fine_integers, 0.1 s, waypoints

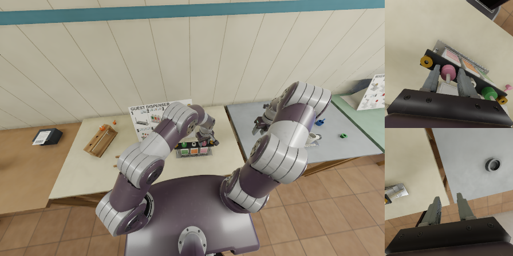R 368 -456 1068, 0 1 -100, -10 -99 -1, 38. L 389 -137 980, 0 0 -100, -31 95 0, 42. Base. Camera 13 -13 1714, 56 -8 -82, -14 -99 0
36784,-45552,106807,-31313,1633,33,3825,38882,-13745,97998,-4849,30991,51,4190,0,0,0

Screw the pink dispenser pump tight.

36779,-45530,106817,-31313,1559,16,3825,38882,-13810,97985,-15876,27110,24,4189,21,-70,6
